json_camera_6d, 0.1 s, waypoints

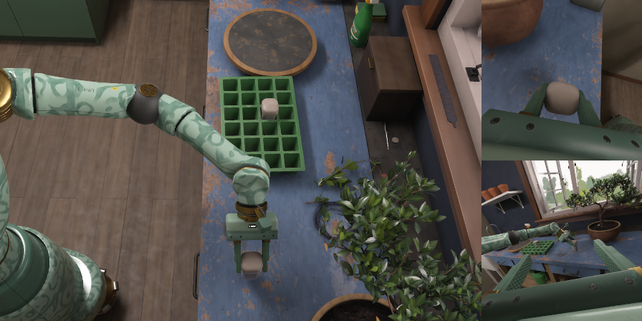R -430 233 738, 90 -30 31, 41 80 -44, 110. L 24 239 1054, 0 97 24, -100 2 -6, 48. Camera 1995, 4 -52 -85
{"right": {"position": [-0.430, 0.233, 0.738], "rotation": [0.117, -0.522, -0.845, 0.413, 0.799, -0.436], "gripper": 0.110}, "left": {"position": [0.024, 0.239, 1.054], "rotation": [0.066, 0.243, -0.968, -0.998, 0.021, -0.063], "gripper": 0.048}}

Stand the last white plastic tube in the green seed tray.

{"right": {"position": [-0.430, 0.233, 0.738], "rotation": [0.117, -0.522, -0.845, 0.413, 0.799, -0.437], "gripper": 0.110}, "left": {"position": [0.026, 0.210, 1.025], "rotation": [0.152, 0.240, -0.959, -0.985, 0.117, -0.127], "gripper": 0.037}}
